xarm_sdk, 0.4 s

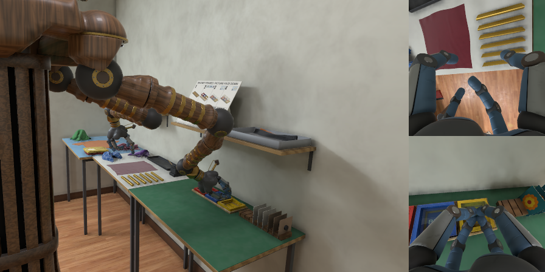R 804 -87 77, 76 -34 -56, -63 -62 -47, 4, tips 0 -12 178, 12 -1 178, -1 12 178, -12 1 178. L 543 629 195, 30 17 -94, 49 -87 0, 123, tips 0 83 179, 70 0 179, 0 -60 179, 13 0 156. Base. Camera -209 -1042 627, 65 74 -17, 76 -65 5
right.set_servo_cartesian([804.3, -86.9, 77.2, -140.1, -43.1, -74.9])
right.set_gripper_position(17)
right.move_thumb(0.0, -11.9, 177.9)
right.move_index(11.6, -0.8, 178.0)
right.move_middle(-0.7, 11.7, 178.2)
right.move_ring(-12.0, 0.6, 177.9)
left.set_servo_cartesian([542.8, 629.3, 194.7, 180.0, -20.1, 29.4])
left.set_gripper_position(535)
left.move_thumb(0.0, 82.6, 179.1)
left.move_index(69.7, 0.2, 178.7)
left.move_middle(-0.2, -59.9, 179.2)
left.move_ring(13.0, 0.0, 156.2)
base.move(0.0, 0.0, 0.0)

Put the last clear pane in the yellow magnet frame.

right.set_servo_cartesian([804.9, -88.4, 73.8, -140.1, -43.1, -74.9])
right.set_gripper_position(0)
right.move_thumb(-1.0, -1.8, 171.9)
right.move_index(-3.2, 1.1, 169.6)
right.move_middle(-0.5, -4.3, 168.8)
right.move_ring(4.1, -2.1, 168.0)
left.set_servo_cartesian([542.9, 629.3, 194.6, 180.0, -20.1, 29.4])
left.move_thumb(0.0, 82.6, 179.2)
left.move_index(69.8, 0.2, 178.6)
left.move_middle(-0.2, -59.7, 179.2)
left.move_ring(13.2, 0.0, 155.9)
base.move(0.1, 0.1, 0.0)
